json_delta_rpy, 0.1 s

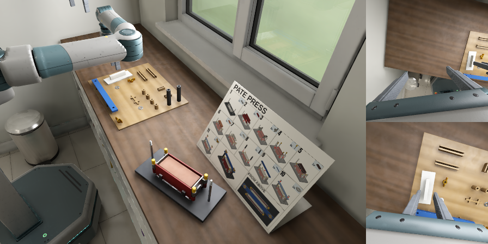R 611 -74 89, 0 -1 -100, -20 -98 1, 42. L 676 259 291, 0 0 -100, 0 -100 0, 128. Base. Camera -72 -1119 795, 56 48 -68, 65 -76 0

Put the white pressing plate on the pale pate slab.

{"right": {"position": {"x": -0.3, "y": 0.1, "z": -3.2}, "grip": 0.30}}
